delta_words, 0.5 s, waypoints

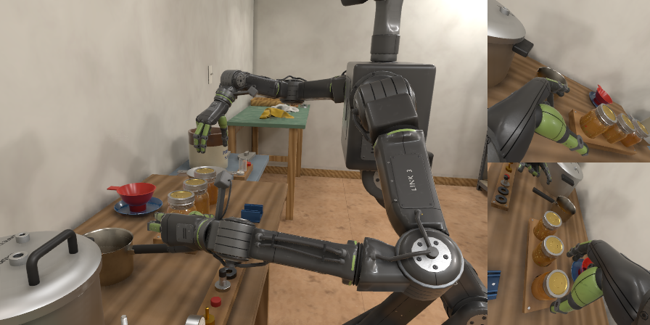R -93 277 1162, -1 100 2, -66 1 -75, 89, tips 15 -5 124, 24 98 126, 6 99 126, -10 41 66, -22 39 59. L -128 347 762, -6 30 95, 100 -1 7, 96, tips 15 11 123, 24 -104 125, 6 -105 125, -10 -40 66, -22 -39 59. Base. Camera 500, 0 27 96, 100 -1 0

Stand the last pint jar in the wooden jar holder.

R right 70 up 36 near 14 tipaway 0 open 1t500500500i500500500m500500500r500500500l500500500 L right 0t499501500r500500500l500500500 B499500500
